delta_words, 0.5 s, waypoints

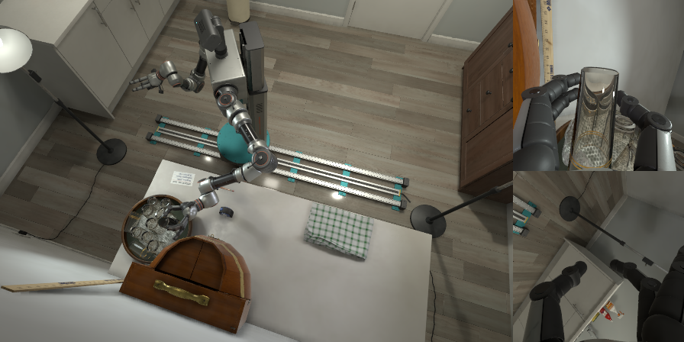R -718 1370 1164, -80 60 -5, -49 -69 -53, 32, tips 0 -26 145, 23 103 129, 0 24 146, -23 101 131. L -451 1288 310, -77 -27 -57, -58 -5 81, 45, tips 0 31 144, 23 -31 147, 0 -32 147, -23 -79 145. Base. Camera 2272, -3 92 40, 100 3 0

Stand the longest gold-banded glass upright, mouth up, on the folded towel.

R right 0 close 1t500500500i500500500m500501500r500503497 L right 1 up 2 away 5 tipnear 3 ccw 6 close 15t500473491i500523494m500524493r500500500 B500500500
